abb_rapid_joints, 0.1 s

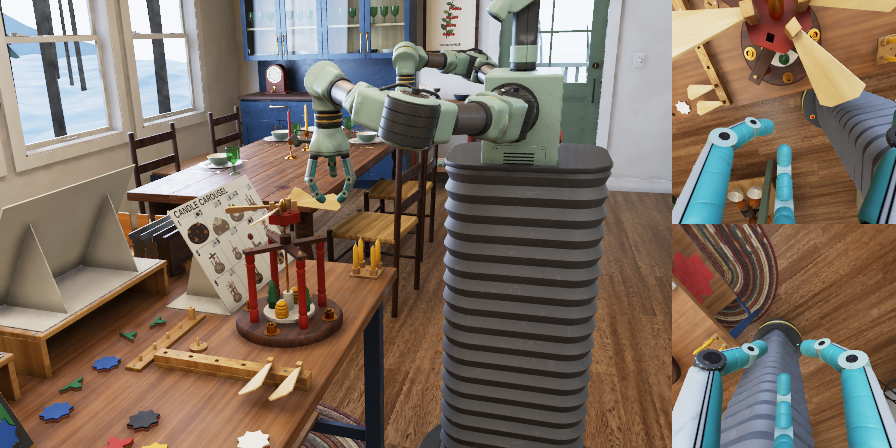R joints 114 69 -99 119 -117 120 -15, 388 -350 356, 0 0 -100, -90 -43 0, 44, tips 0 -30 146, 26 15 147, -26 15 147. L joints 103 70 -91 116 -123 123 -70, 400 371 335, -1 0 -100, 28 -96 -1, 92, tips 0 118 122, 19 -11 147, -19 -11 147. Torso joints 485. Base. Camera -21 1588 672, 31 -90 -30, -95 -31 -3
T_ROB_R: MoveAbsJ [113.7,68.7,-98.7,119.4,-117.0,120.2,-15.4], vmax, fine, tool0;
T_ROB_R: g_MoveTo 43.7;
T_ROB_R: Set_thumb [0.0,-29.7,146.4];
T_ROB_R: Set_index [26.0,14.8,146.9];
T_ROB_R: Set_middle [-26.1,14.8,146.9];
T_ROB_L: MoveAbsJ [103.5,70.2,-90.6,116.4,-123.1,123.0,-69.7], vmax, fine, tool0;
T_ROB_L: g_MoveTo 92.2;
T_ROB_L: Set_thumb [0.0,117.8,121.6];
T_ROB_L: Set_index [19.4,-10.9,146.8];
T_ROB_L: Set_middle [-19.4,-11.0,146.7];
Set_torso [485.1];
Set_base [0.0,0.0,0.0];

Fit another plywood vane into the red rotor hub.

T_ROB_R: MoveAbsJ [113.7,68.6,-98.8,119.4,-117.0,120.3,-15.5], vmax, fine, tool0;
T_ROB_R: g_MoveTo 44.0;
T_ROB_R: Set_thumb [0.0,-30.3,146.3];
T_ROB_R: Set_index [26.0,14.5,146.1];
T_ROB_R: Set_middle [-26.2,14.8,146.8];
T_ROB_L: MoveAbsJ [100.3,75.1,-93.5,108.2,-124.4,116.2,-84.1], vmax, fine, tool0;
T_ROB_L: g_MoveTo 93.1;
T_ROB_L: Set_thumb [0.0,119.1,120.3];
T_ROB_L: Set_index [19.3,-10.2,147.0];
T_ROB_L: Set_middle [-19.5,-11.1,146.7];
Set_base [0.1,0.1,0.0];
